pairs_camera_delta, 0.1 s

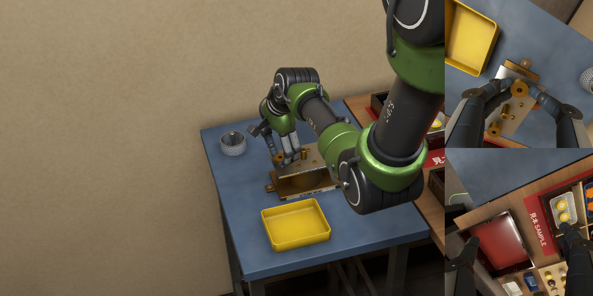R 484 -82 1238, 11 77 63, 10 -64 76, 126, tips 0 -75 146, 12 74 147, -12 74 147. L 136 19 1333, 12 79 61, -56 -45 70, 25, tips 0 25 145, 12 -18 147, -12 -18 147. Base. Camera 965, -11 -77 -63

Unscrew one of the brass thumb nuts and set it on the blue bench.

R: position x=+0 y=+0 z=+0 | L: position x=-1 y=+0 z=+1 rotation rx=+0.7 ry=+2.1 rz=+2.0 grip=-4 thumb thumb_x=+0 thumb_y=+0 thumb_z=+0 index index_x=+0 index_y=+4 index_z=+0 middle middle_x=+0 middle_y=+5 middle_z=+0 | base forward=+0 left=+0 turn_left=+0.0
